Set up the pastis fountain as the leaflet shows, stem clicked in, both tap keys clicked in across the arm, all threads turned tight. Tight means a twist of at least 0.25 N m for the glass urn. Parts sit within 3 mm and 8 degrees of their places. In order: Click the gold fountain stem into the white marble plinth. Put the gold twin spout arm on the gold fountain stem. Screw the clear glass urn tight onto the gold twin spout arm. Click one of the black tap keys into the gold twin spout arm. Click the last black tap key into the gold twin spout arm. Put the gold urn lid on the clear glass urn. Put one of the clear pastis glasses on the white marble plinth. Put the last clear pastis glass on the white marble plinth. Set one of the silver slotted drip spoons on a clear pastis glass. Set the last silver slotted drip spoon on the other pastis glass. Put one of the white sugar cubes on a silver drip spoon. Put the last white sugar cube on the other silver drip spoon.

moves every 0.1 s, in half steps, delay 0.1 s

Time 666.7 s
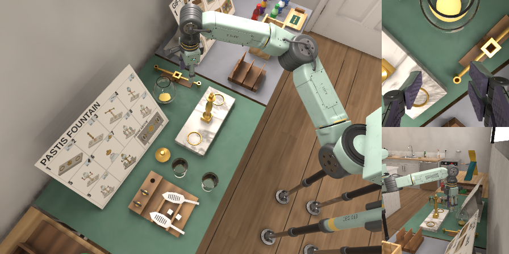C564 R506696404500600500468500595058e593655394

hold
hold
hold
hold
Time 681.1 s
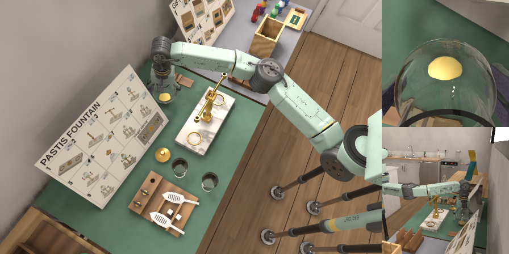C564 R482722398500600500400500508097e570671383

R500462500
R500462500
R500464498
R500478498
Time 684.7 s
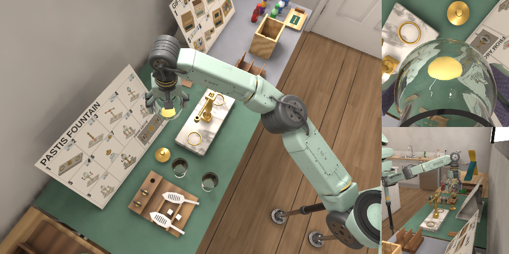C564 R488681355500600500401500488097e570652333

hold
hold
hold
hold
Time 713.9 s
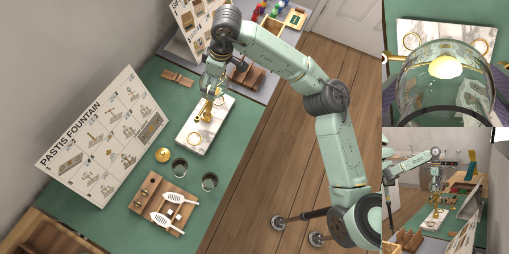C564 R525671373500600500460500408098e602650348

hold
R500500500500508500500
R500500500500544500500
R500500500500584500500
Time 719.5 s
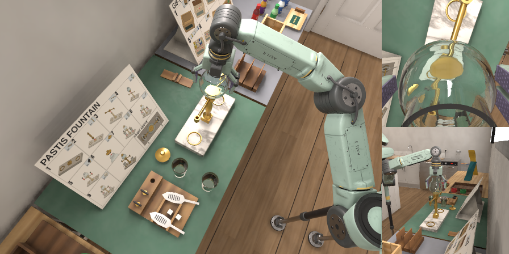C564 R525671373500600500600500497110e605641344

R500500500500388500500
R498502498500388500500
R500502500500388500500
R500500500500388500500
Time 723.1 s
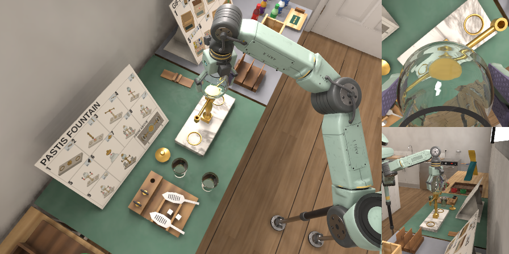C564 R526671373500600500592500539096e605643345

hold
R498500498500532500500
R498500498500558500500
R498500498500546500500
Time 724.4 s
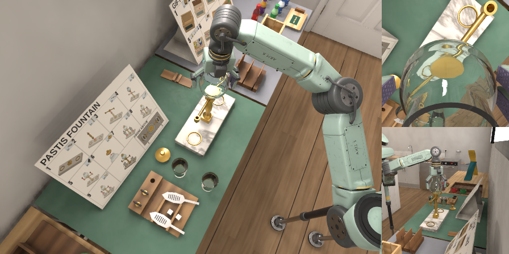C564 R525671373500600500599500512120e605642345

R500496500
R503478496
R503458484500498500500
R507446454500492500500
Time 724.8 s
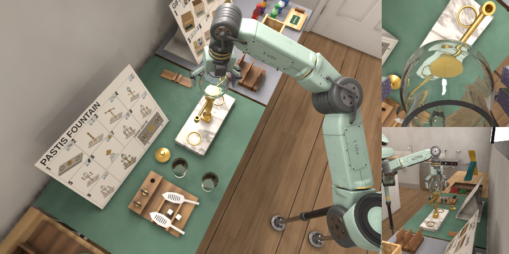C564 R526668373500600500599500512120e604640344

R508448426502488500460
R499468408502480500460
R484490401502474502460
R465516404500468500460
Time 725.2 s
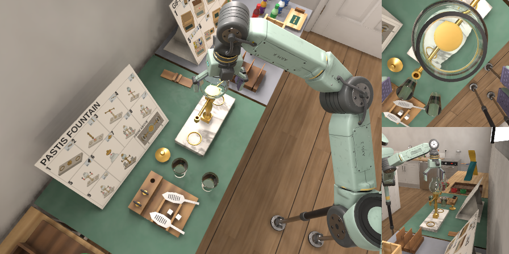C564 R526659357499600501597501523114e607635341

R452532409500466500460
R445544416500466500460
R443552424500470500460
R441558428498470500460
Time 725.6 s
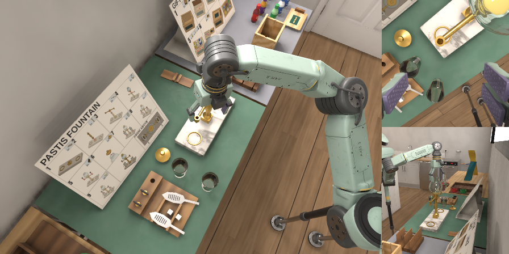C564 R516666339499600502589500545080e600638341

R439560433498472500460
R438560439500474500460
R436562439500474500460
R436562441500474500468
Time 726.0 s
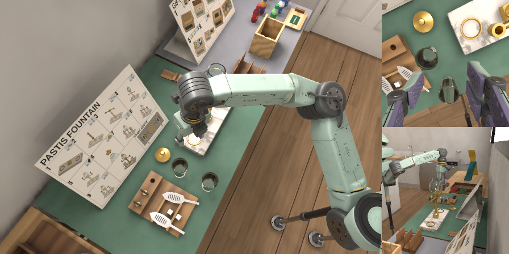C564 R503679325499600502579499562043e587643339

R434562442498474502500
R434564442498476502500
R433564444500476500500
R435564447500478500500
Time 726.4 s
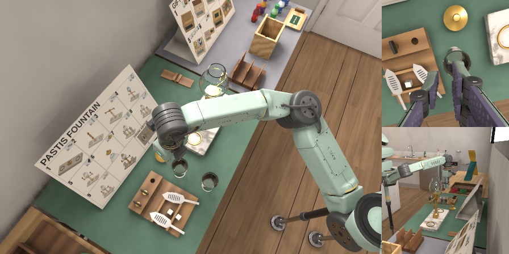C564 R489692313499600501566500575016e573650334

R435564447500478500500
R435566447500478500500
R438562451500480502500
R448550462498484502500
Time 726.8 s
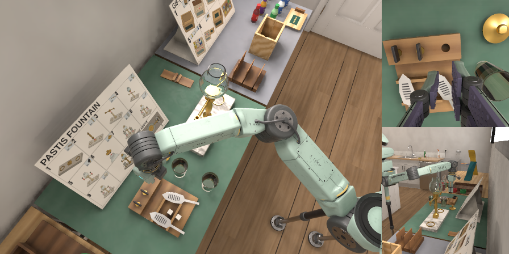C564 R476706301501600501553499585016e560658326

R464534475500488502500
R480518486
hold
R500500500500500500500
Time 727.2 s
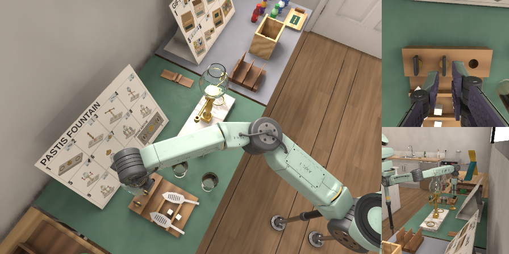C564 R469712296500600500547500588016e555661322

hold
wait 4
R500500502
hold
hold
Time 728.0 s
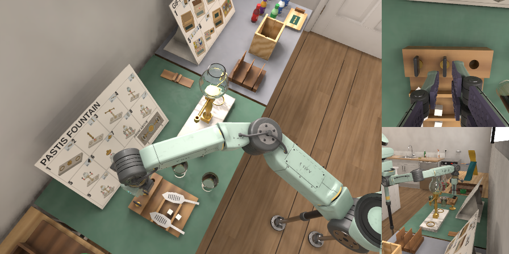C564 R469712297500600500547500588016e555661322

hold
R502520500
R502540498
R502552498500502500500
R500546498
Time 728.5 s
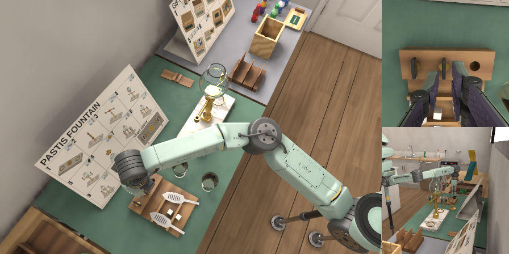C564 R470718296500600500547500588016e555664323

R500536500
R500526502
R500514502
hold
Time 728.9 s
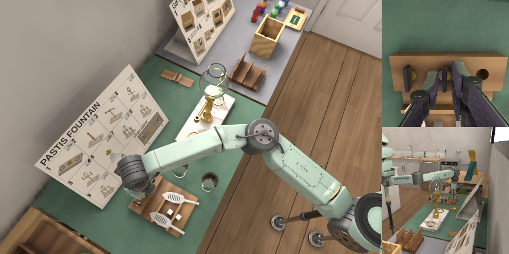C564 R470725296500600500547500588016e555667324

hold
R500500500500500500484
hold
hold
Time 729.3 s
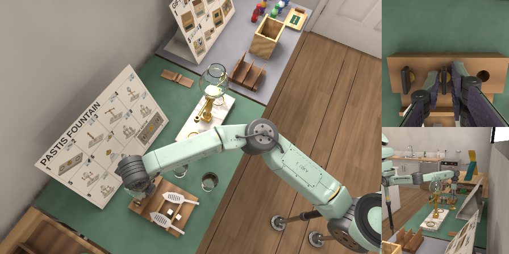C564 R470725296500600500547500588009e555667324

hold
hold
hold
hold
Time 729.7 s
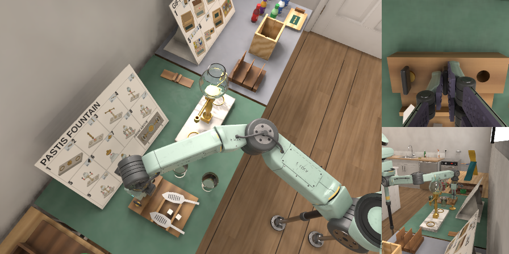C564 R470725296500600500547500588005e555667324

hold
R500498500
R500484500
R500468500
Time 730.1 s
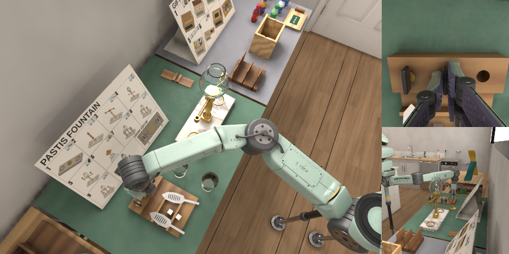C564 R470724296500600500547500588005e555666324

R500458500
R500460500
R500474498
hold
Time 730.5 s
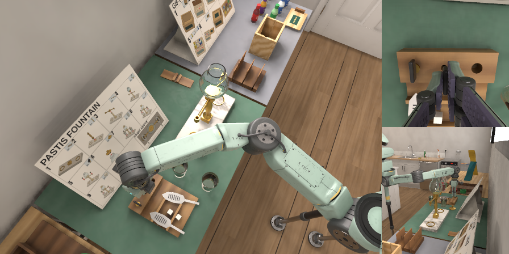C564 R470716296500600500547500588005e556663323

hold
hold
R511482514
R525464531
R539442550
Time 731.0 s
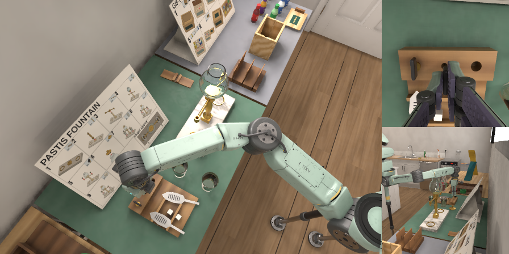C564 R471714298500600500547500588005e558661325

R550434560e548472538
R553428563e552470536
R554428567e555468533
R556428568e553472531
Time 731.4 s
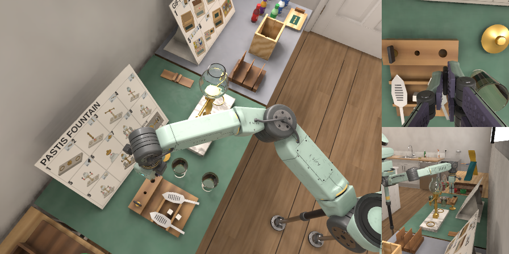C564 R481700310499600500547500588005e569654333

R558432570e556470527
R559438572e556472525
R561442575
R563448577
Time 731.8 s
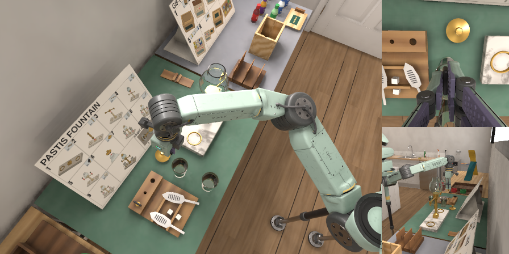C564 R493686325500600500547500588005e581649339

R564454581500502500500
R564462581
R562472579
R552486567500500498500
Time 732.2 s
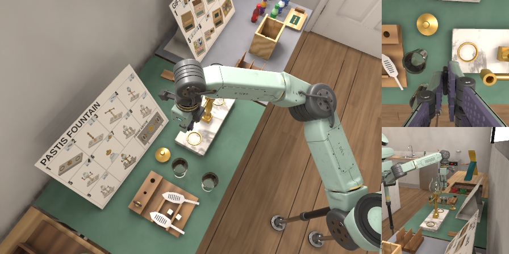C564 R507677342499600500548501588005e594646343

R536498548
R518502524
R507502507
hold
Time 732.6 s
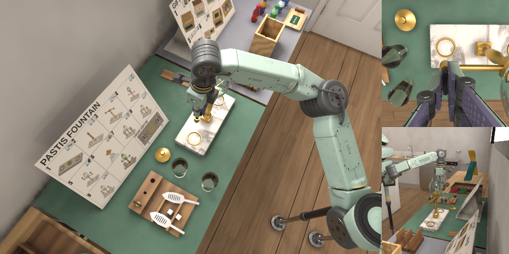C564 R513676350500600500548500588005e598646345

hold
R498514500
R498526500
R500528500
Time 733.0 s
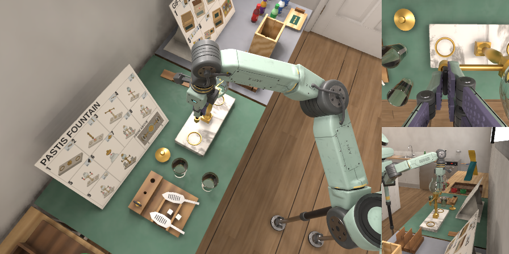C564 R513678350500600500548500588005e598647346

R500522500
R500526502
R500524502
R500524502
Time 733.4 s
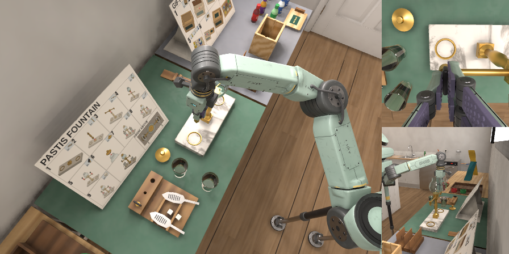C564 R513681350499600500548500588005e599649347

hold
hold
R500506502
R500498502
hold
